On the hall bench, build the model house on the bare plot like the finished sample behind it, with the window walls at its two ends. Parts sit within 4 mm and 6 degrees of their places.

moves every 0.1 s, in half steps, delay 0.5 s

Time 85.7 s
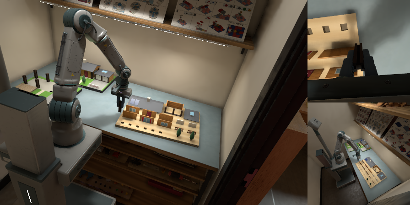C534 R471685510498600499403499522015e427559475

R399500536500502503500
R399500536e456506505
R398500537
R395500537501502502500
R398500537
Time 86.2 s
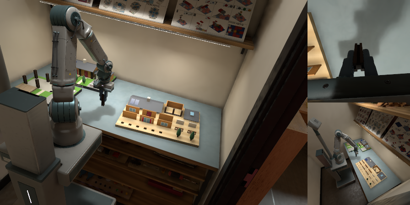C534 R444684520498600498403498523015e416558472

R399500536500500503500
R398502534500500503500
R398502537
R398502537500502503500e446524515
R399504536
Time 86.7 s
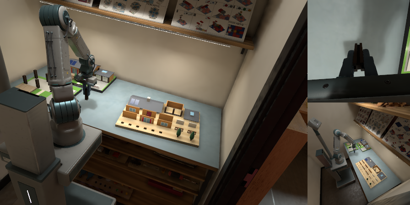C534 R416684530497600498403497525015e404561474

R398504534
R399506536
R399508536500502503500
R407510533
R417510530
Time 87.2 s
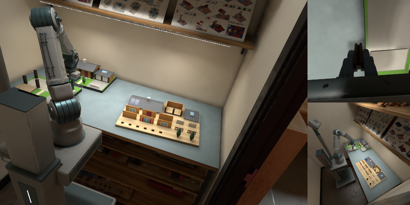C534 R389684540495600497404496526015e391567478

R434514522
R452516516
R476518508
R492518503
R500514500
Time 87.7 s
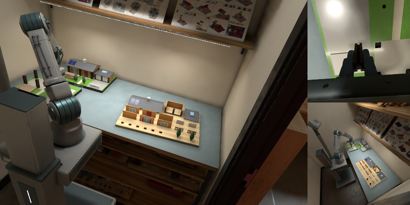C534 R363686549495600497404496527015e379576484

R501508502
hold
R502500499
R502500499
hold
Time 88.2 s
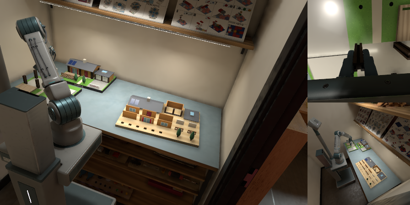C534 R354691552494600497404495527015e375580486

hold
R502502503
R503502508
R502502509498500501500
R503502508
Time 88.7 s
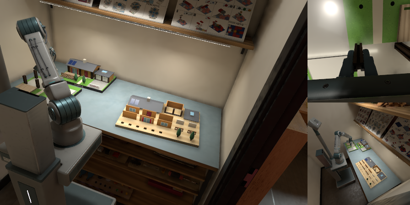C534 R354692552494600497404495527015e375581487

R503502508
R503502508
R502506506
R502510503e491510504
R501510502
R500508500500502500500
